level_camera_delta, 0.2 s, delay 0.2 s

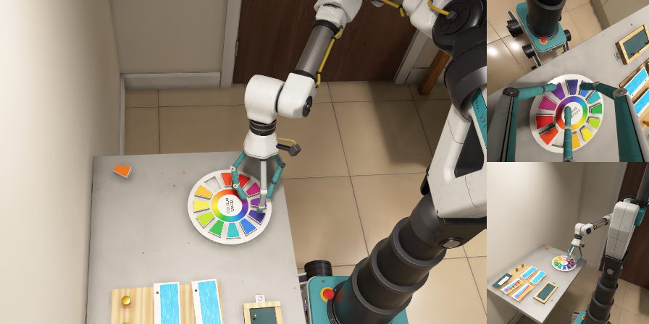R 144 1195 652, 4 92 -39, -82 -19 -54, 57, tips 0 -35 199, 30 17 200, -30 18 200. Base. Camera 1251, 8 84 53, 100 -9 0

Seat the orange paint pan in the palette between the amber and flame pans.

R395486524500514509499t500499500i500500499m500500500 B500500500
